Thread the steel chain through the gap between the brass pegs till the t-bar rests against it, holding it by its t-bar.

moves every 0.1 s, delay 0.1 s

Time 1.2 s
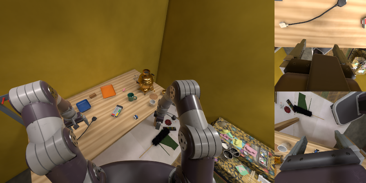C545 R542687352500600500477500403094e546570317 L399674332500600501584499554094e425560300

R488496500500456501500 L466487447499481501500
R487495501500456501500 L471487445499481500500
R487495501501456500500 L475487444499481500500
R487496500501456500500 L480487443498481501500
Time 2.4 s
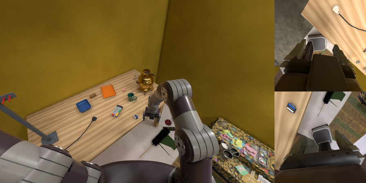C544 R527681354500600500599500488094e537568314 L377659274500600500528500596094e421547264

R501501499
L501501499
hold
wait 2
R502501498 L502501498
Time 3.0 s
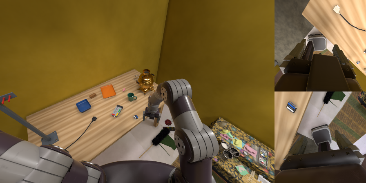C544 R527681354500600500599500488094e537568314 L377659273500600499528500596094e421547264

hold
R501501498 L502500498
hold
hold
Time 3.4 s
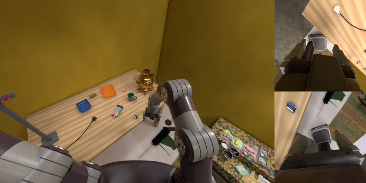C544 R527682353500600500599500488094e537568314 L378659273500600499528501596094e421547264

B500500501
B502501507
B505503519
B509505531
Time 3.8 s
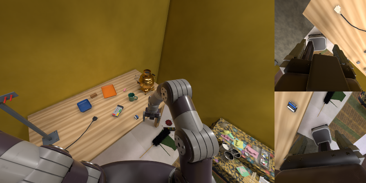C544 R527682353500600500599500488094e537568314 L377659273500600499528500596094e421547265

B512506542
B514508552
B516510560
B518511567
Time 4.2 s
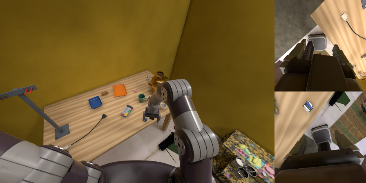C544 R527682353500600500599500488094e539568313 L377659273500600499528501596094e422547265

B519512573
B520512575
B520512575
B520512574
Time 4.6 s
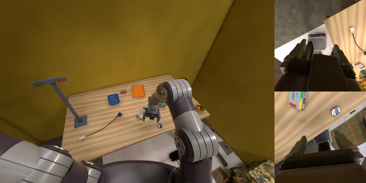C544 R527682353500600500599500488094e540568312 L378659273500600499528500596094e422547265

B519512570
B517511564
B515509556
B513507546
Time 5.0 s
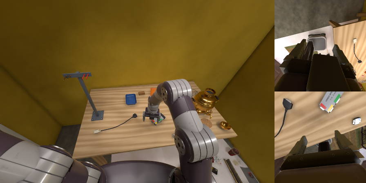C545 R527682353500600499599500488094e539568313 L378659273500600499528500596094e422547264

B510505535
B507503524
B503502512
hold
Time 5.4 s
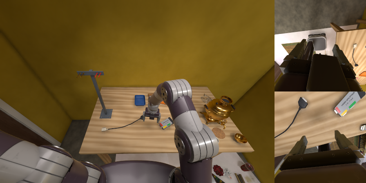C544 R527682353500600500599500488094e537568314 L378659273500600499528500596094e421547264

hold
hold
hold
hold
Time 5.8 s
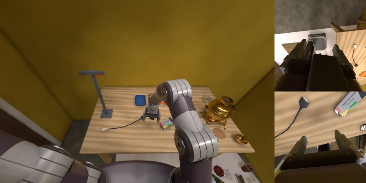C544 R527682353500600500599500488094e537568315 L377659273500600499528500596094e421547264

hold
hold
B504499500
B512498501
B523496501
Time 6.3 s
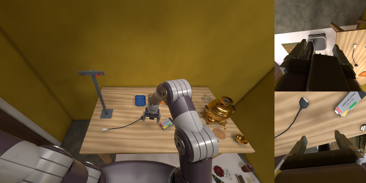C544 R527681354500600500599500488094e537568315 L378659274500600500528500596094e421547265

B534494501
B544492502
B551491502
B556490502
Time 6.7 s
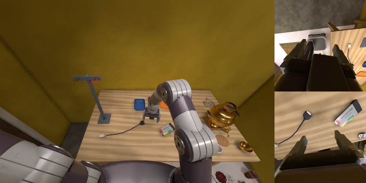C544 R526682354500600500599500488094e535568313 L377659274500600500528500596094e419547263

B560490502
B563489502
B562489502
B560489503
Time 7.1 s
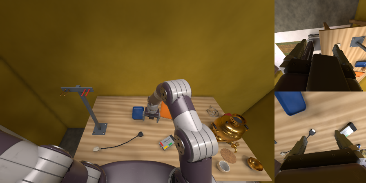C544 R526682354500600500599500488094e535568312 L377659274500600499528500596094e419547262

B556490502
B550491502
B542493502
B533494501
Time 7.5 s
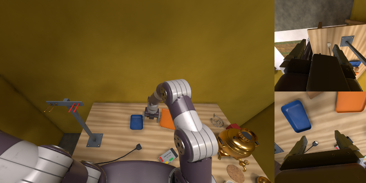C544 R526682354500600500599500488094e535568313 L377659274500600499528501596094e419547262

B523496500
B512498500
hold
hold
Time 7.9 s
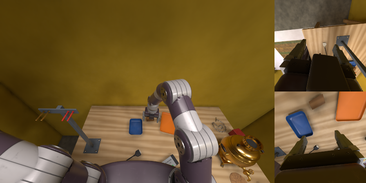C544 R526682354500600499599500488094e535568315 L376659273500600499528501596094e419547264

hold
hold
hold
hold
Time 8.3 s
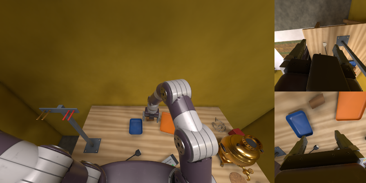C544 R526682354500600500599500488094e535568316 L377659274500600499528501596094e419547265

hold
hold
R501506500e500504500 L501506500e500505500
R501514500e500512500 L501513500e500512500
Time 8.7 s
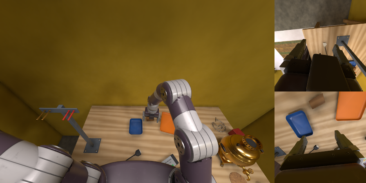C544 R526682354500600500599500488094e536568316 L377659274500600500528500596094e419547265

R500520499e500519500 L500520500e500518500
R500525499e500522501 L500525499e498522500
R500526500e500523502 L500526499e497523500
R501523500e500521500 L501522500e500521500
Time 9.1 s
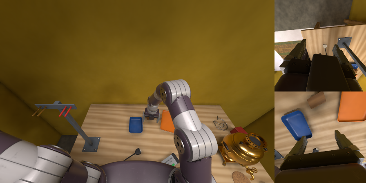C544 R526683354500600500599500488094e535568316 L377661274500600500528500596094e418547266

R501521500e500520499 L501520500e501520500
R501520500e500519499 L501520499e501520500
R500521500e500519499 L500521499e500520500
R500521499e500520500 L500521500e500520500
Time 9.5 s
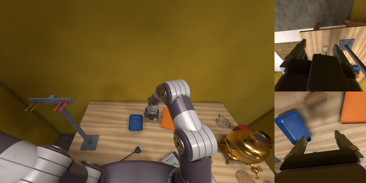C544 R526683354500600500599500488094e535568317 L377661274500600499528500596094e418547266

R500518499e500517498 L501518500e503519500
R501511500e501512496 L501511500e506514499
R501504500
hold
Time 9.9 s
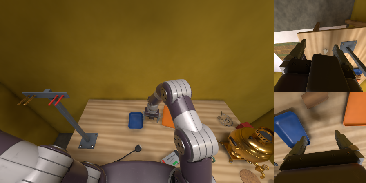C544 R526681354500600500599500488094e536567316 L377659274500600499528500596094e419547265

L500501499
hold
hold
R502501500500501500460
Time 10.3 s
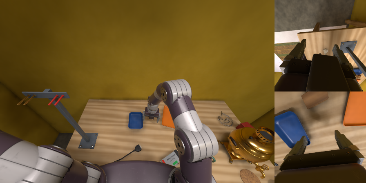C544 R526681354500600500599500488094e536568316 L377659274500600499528500596094e419547265

R506501501501502500460
R515499505503504501460
R524498508505507501470
R535497511506511501500
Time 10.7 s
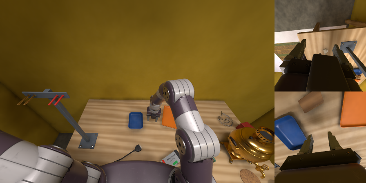C544 R531681356499600503599501483036e538567316 L377659274500600499528500596094e419547265

R544495515508513500500
R550495516509514500500
R552495516510515500500
R553495516510515499500
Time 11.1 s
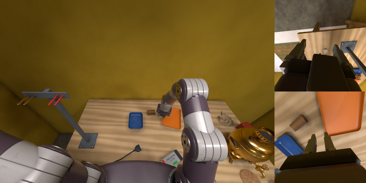C544 R550678363500599515593506464028e549565315 L376659274500600500528500596094e419547265

R554495515510514498500
R555496515510514497500
R555496515510514497500
R555496514509513496500
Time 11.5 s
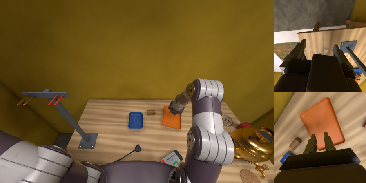C544 R574676370506596529583511446028e560565313 L376659274500600500528500596094e419547265

R556496513509512496500
R556496512509512496500
R557496512509512495500
R558497511509511494500
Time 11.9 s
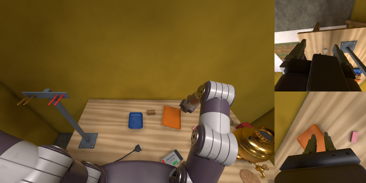C544 R598674376517590539573515433028e570568313 L376659274500600500528500596094e419547265

R558498510509510494500
R558497509509509494500
R558498508508508493500
R559499507507506491500
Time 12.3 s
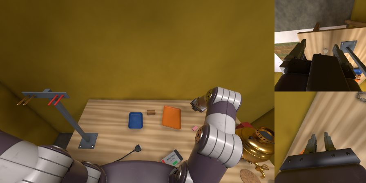C544 R622673380530583547564519425028e580575312 L376659274500600500528500596094e419547265

R559500506505503490500
R558501504504502489500
R558502503504503488500
R557504501504503488500
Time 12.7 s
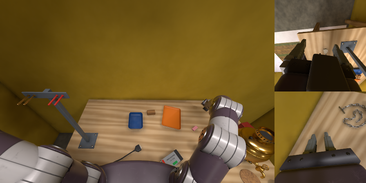C544 R647674383544574550562515423028e588587310 L376659274500600500528500596094e419547265

R556507499503502489500
R555512497500502491500
R553517495498502493500
R545522493497501494500
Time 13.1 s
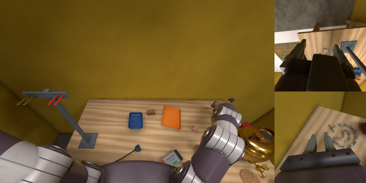C544 R671678382555567550562508422028e598602310 L376659274500600500528500596094e419547265

R535525493497500495500
R523522495498500496500
R512517497498500498500
R505509500
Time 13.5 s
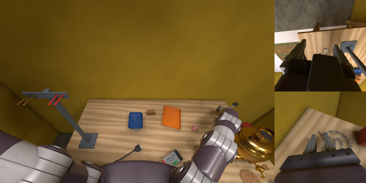C544 R684687379559566547562501421028e606614311 L376659274500600500528500596094e419547265

R502505501500500499500
hold
R500501500
hold
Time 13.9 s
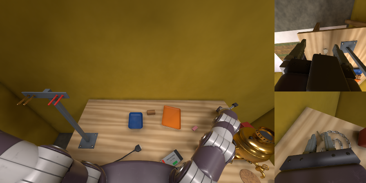C544 R685689380559566546562500421028e607618311 L376659274500600499528500596094e419547265

hold
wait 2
R499500500
R499500501
hold
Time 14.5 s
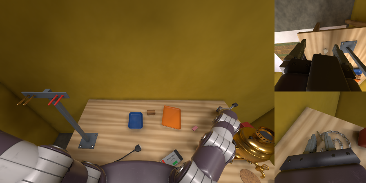C544 R685689380559566547562500421028e607618311 L376659274500600499528500596094e419547265

hold
hold
R500501500
R501503501
R502504502
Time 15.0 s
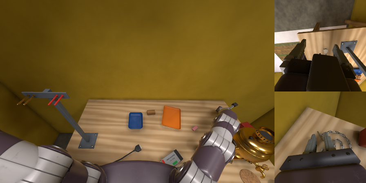C544 R685689380559566547562500421028e607618311 L376659274500600499528500596094e419547265

R503505503500499500500
R503505503
R503505502
R503504502
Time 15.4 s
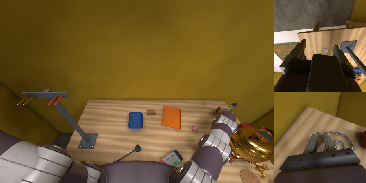C544 R686691381559566547562500422028e607622312 L376659274500600499528500596094e419547265

R502505501
R501506501
R501506501
R500505501
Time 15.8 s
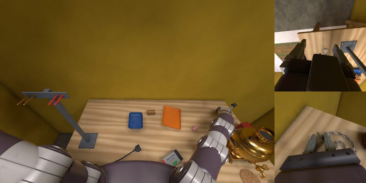C544 R687693382559566547562500422028e607627311 L376659274500600499528500596094e419547265

R500505500
R500504500
R500504500
R500504500
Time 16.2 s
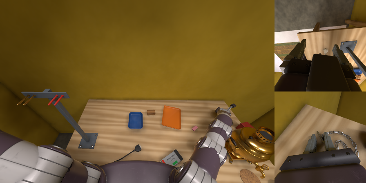C544 R687694382559566547562500422028e606631311 L376659274500600499528500596094e419547265

R500501500
hold
hold
hold
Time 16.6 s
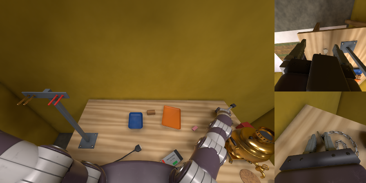C544 R687694382559566547562500422028e606631311 L376659274500600499528500596094e419547265

hold
hold
R500501500500500500472
hold
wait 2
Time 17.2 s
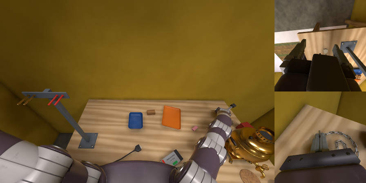C544 R687694382559566547562500422005e606632311 L376659274500600500528500596094e419547265

hold
hold
R500500499
R500499499499500501500
R499496499499500502500
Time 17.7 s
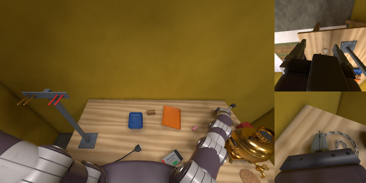C544 R687694382559566547562500422005e606631311 L376659274500600499528500596094e419547265

R498491498498501502500
R494486496497501504500
R488482493496501505500
R481480488495501507500
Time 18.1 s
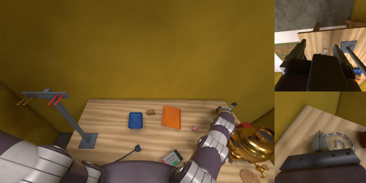C544 R686690381557569545562500421005e607624312 L376659274500600499528501596094e419547265

R475479484494501507500
R470481481494501508500
R466485480494501508500
R463490480494501508500
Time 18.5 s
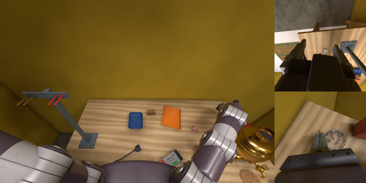C544 R676681375551577539560500420005e605600312 L376659274500600499528501596094e419547265

R462494480494500507500
R461498480494499507500
R461503480495499507500
R461508482495499507500
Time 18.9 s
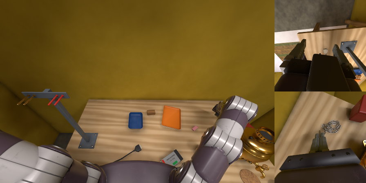C544 R660678366543585532561500420005e600584310 L376659274500600499528501596094e419547265

R461512483495499507500
R464517485496498505500
R467522488497498503500
R474525492499498502500
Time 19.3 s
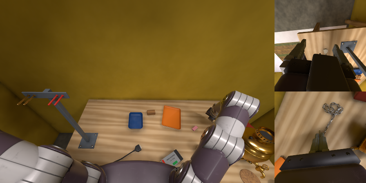C544 R644682359535590527562500422005e595578310 L376659274500600499528501596094e419547265

R481524495500498501500
R488520497
R494515499500499500500
R498510500
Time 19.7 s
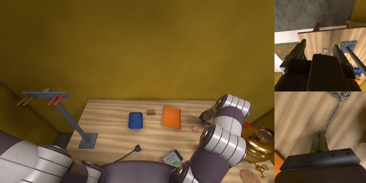C544 R635692357533591527564500423005e592584310 L376659274500600499528501596094e419547265

R500505500
R500503500
hold
hold
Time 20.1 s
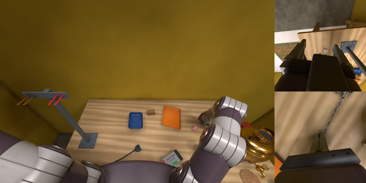C544 R635694357532591527565500424005e591586310 L376659274500600500528500596094e419547265

hold
R500502499500500500514
hold
R500501500
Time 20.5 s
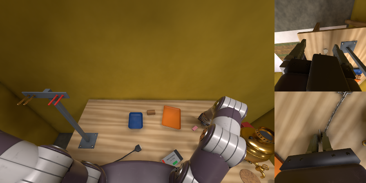C544 R635695357532591527565500424019e591586310 L376659274500600499528500596094e419547265

hold
R500500500
hold
R500498500
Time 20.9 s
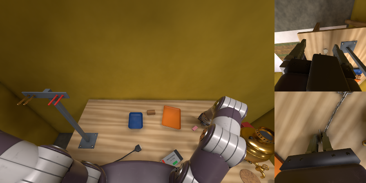C544 R635694357532591527565500424019e591586310 L376659274500600499528500596094e419547265

R500495500
R500492499
R500489500501503502500
R500488501501508505540
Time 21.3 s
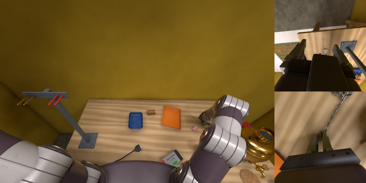C544 R635691357532591527564500423019e591584310 L376659274500600499528500596094e419547265

R501490501502516509540
R500493500503523512533
R499496501503530515500
R499497502503534516500
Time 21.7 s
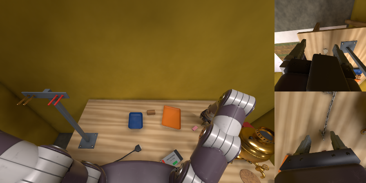C544 R635687357526594522539511409066e594578312 L376659274500600500528500596094e419547265

R499500501502535515500
R500503501500535514500
R500506501499536513500
R500507500498536511500
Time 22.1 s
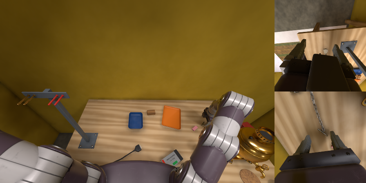C544 R635687358513598513482515403066e596581312 L376659274500600500528500596094e419547265

R499508499496535510500
R499508499495533509500
R499507499496527506500
R499505498497520504500
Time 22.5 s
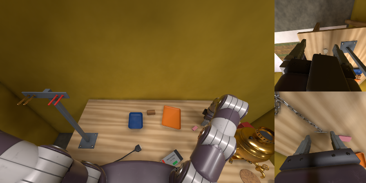C544 R634690358503600503434504425066e598589315 L376659274500600500528500596094e419547265

R499503499498512502500
R500501499499505501500
hold
R500501500
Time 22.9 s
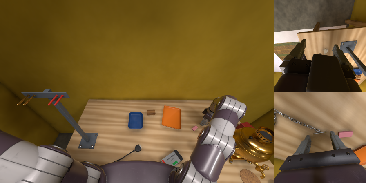C544 R634691357500600500423500436066e599592315 L376659274500600499528500596094e419547265

hold
hold
R500501499500500500497
R501503499
R502505499
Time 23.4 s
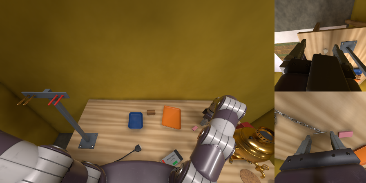C544 R634691357500600500423500436063e599592315 L376659274500600499528500596094e419547265

R502506499
R501506499
R500506500
R500506500
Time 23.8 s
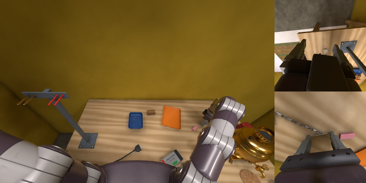C544 R635693357500600500423500436063e600594315 L376659274500600499528500596094e419547265

R500506499
R500506499
R500505500
R500505500
